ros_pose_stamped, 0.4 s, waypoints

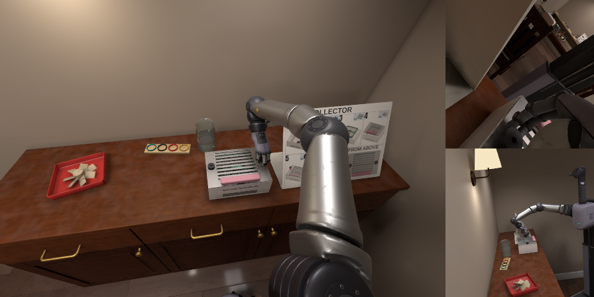R 415 -421 957, -1 0 -100, -92 38 1, 19, tips 14 23 104, 21 54 106, 6 56 106, -9 36 47. Base. Head -33 46. Camera 117 -48 1485, 58 -38 -72, -55 -83 0
pose: {position: {x: 0.4146, y: -0.4205, z: 0.9570}, orientation: {x: 0.556, y: -0.831, z: -0.003, w: 0.004}}
gripper: {position: 0.0192}
thumb: {thumb_x: 0.0136, thumb_y: 0.0231, thumb_z: 0.1043}
index: {index_x: 0.0207, index_y: 0.0541, index_z: 0.1056}
middle: {middle_x: 0.0059, middle_y: 0.0556, middle_z: 0.1057}
ring: {ring_x: -0.0089, ring_y: 0.0361, ring_z: 0.0470}
base: {forward: 0.0000, left: 0.0000, turn_left: 0.000}
head: {pan: -0.585, tilt: 0.798}

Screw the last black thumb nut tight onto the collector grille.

pose: {position: {x: 0.4157, y: -0.4195, z: 0.9571}, orientation: {x: 0.665, y: -0.747, z: -0.003, w: -0.001}}
gripper: {position: 0.0285}
thumb: {thumb_x: 0.0132, thumb_y: 0.0179, thumb_z: 0.1044}
index: {index_x: 0.0209, index_y: 0.0580, index_z: 0.1058}
middle: {middle_x: 0.0061, middle_y: 0.0612, middle_z: 0.1059}
ring: {ring_x: -0.0088, ring_y: 0.0362, ring_z: 0.0469}
base: {forward: 0.0001, left: 0.0002, turn_left: 0.000}
